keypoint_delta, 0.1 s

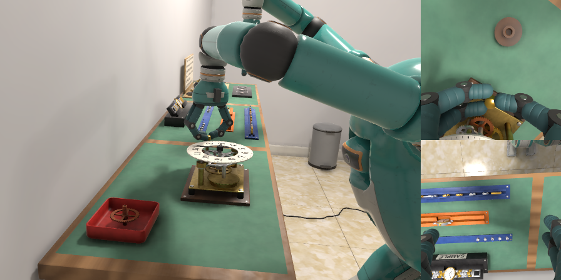R 124 143 1235, 0 100 0, -8 0 -100, 126, tips 0 -75 146, 12 74 147, -12 74 147. L 7 286 929, -3 100 0, 91 3 41, 4, tips 0 12 129, 12 -6 130, -12 -11 131. Base. Camera 355, 1 30 96, 100 -5 0

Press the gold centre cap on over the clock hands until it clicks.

R500500500 L505473465495500499510500492t500497499i500500500m500504497 B500500500
